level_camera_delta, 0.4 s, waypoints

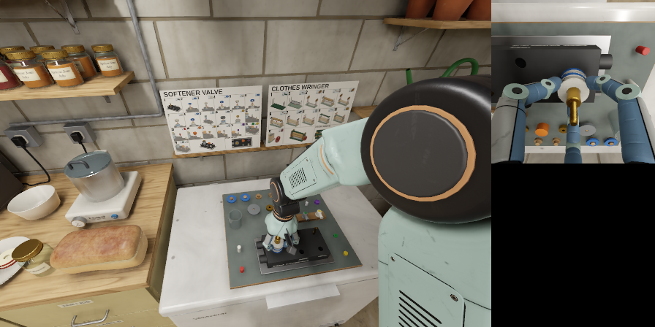R 106 605 337, 0 100 1, -93 0 36, 36, tips 0 -25 146, 23 13 147, -23 13 147. Base. Camera 704, 0 63 78, 100 0 0

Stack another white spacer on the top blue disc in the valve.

R500498500500500500503t500498500i502501500m498501500 B500500500
